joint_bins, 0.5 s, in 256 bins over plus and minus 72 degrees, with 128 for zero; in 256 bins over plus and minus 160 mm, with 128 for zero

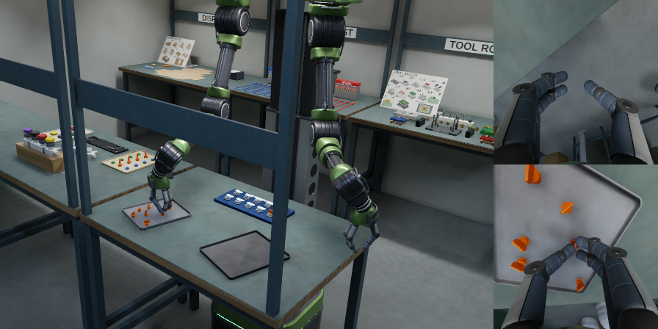R joints -11 14 64 -34 -81 -83, 541 -180 854, -2 11 -99, -17 98 11, 0, tips 0 -9 146, 12 8 147, -12 7 147. L joints 42 14 74 -40 -93 -83, 379 580 912, 0 0 -100, -75 66 0, 24, tips 0 21 145, 12 -20 147, -12 -20 146. Torso joints 800. Base. Camera 1707 1076 1727, -75 -55 -37, -60 80 4

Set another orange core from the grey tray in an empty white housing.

122 116 157 129 119 115 0 128 129 128 128 126 128 128 126 128 128 128 128 128 128 128 48 128 128 128 128 128 128 128 128 128 128 128 128 128
